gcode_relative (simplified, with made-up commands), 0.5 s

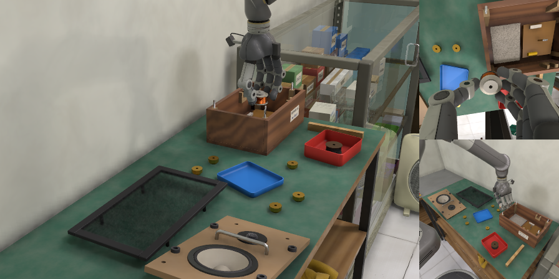R 591 -184 185, -2 -4 -100, -44 -90 5, 43, tips 0 -31 175, 30 25 177, 0 35 179, -30 25 177. Base. Camera 378 1218 683, 22 -88 -41, -97 -24 -1

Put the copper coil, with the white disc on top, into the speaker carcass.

G91 G1 X6.3 Y-119.1 Z8.2 A-0.2 B0.0 C4.8 S28.1
